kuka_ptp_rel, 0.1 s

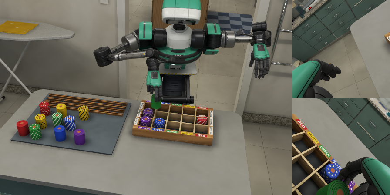R joints 85 53 -63 122 58 -87 56, 513 -139 164, 0 0 -100, 99 10 0, 45, tips 15 15 124, 24 76 125, 6 76 125, -10 43 55, -22 42 50. L joints 110 90 -64 119 89 -88 29, 443 363 293, 0 0 -100, -100 0 0, 96, tips 15 12 123, 21 -106 124, 4 -106 125, -13 -107 122, -28 -104 102. Torso joints 189. Base. Camera 1873 -212 1057, -83 1 -55, 0 100 2

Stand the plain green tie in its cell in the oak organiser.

R: PTP_REL {A1 0.58, A2 -3.69, A3 -1.03, A4 0.25, A5 -1.23, A6 -2.18, A7 3.09}
R: GRIP(30.6)
L: PTP_REL {A1 -0.04, A2 0.05, A3 -0.03, A4 0.06, A5 -0.01, A6 0.05, A7 0.02}
